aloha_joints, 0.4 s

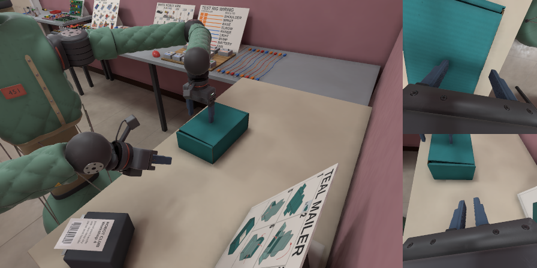R joints 84 30 -83 102 100 -46 -43, 772 144 134, 6 77 -63, 94 17 30, 17. L joints 83 71 -78 119 90 -94 -35, 653 407 92, 0 -1 -100, -99 -14 0, 84. Torso joints 511. Base. Camera 1189 -94 586, -57 53 -62, 71 70 -6
[1.445, 1.247, -1.369, 2.070, 1.570, -1.649, -0.616, 0.76, 1.468, 0.519, -1.454, 1.774, 1.750, -0.796, -0.743, 0.16, 0.511, 0.000, 0.000, 0.000]

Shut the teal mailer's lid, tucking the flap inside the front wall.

[1.433, 1.247, -1.375, 2.066, 1.560, -1.638, -0.620, 0.76, 1.439, 0.760, -1.440, 2.017, 1.602, -0.692, -0.816, 0.24, 0.513, 0.000, 0.000, 0.000]
